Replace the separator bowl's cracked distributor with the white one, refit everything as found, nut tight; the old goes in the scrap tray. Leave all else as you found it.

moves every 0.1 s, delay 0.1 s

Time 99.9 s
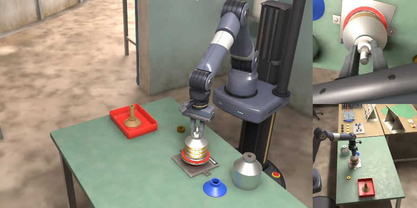C531 R539712542500600500413500550022e577612607

hold
hold
hold
hold
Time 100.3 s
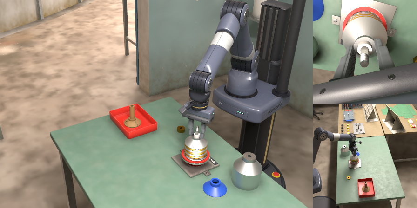C531 R539712541500600500413500550039e577613606

hold
R500490501
R500481501500500500513
R501471500
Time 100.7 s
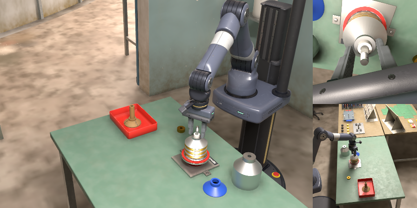C531 R539710541500600500413500550039e577612607

R502466498500499500500
R504467492499498500500
R506476487500497500500
R508492481500497500500
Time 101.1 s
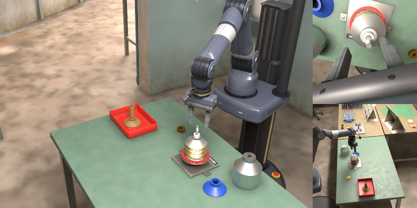C531 R541697539500600500412500548052e579610609

R510507476500496500500
R512521472500495500500
R513529470500495500500
R513534470500495500500
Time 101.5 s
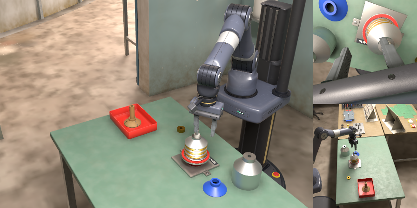C531 R545702527500600500409499542052e580615602

R513537470499495500500
R512537470499495500500
R512535471499496500500
R510530475499497500500
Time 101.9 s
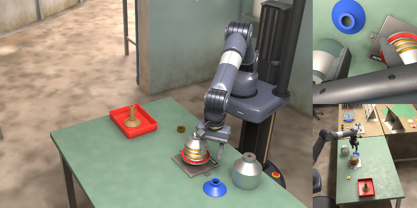C531 R551718514500600501407500536052e579627589

R509525479499497500500
R506516485
R505510490500499500500
R503504496500499500500
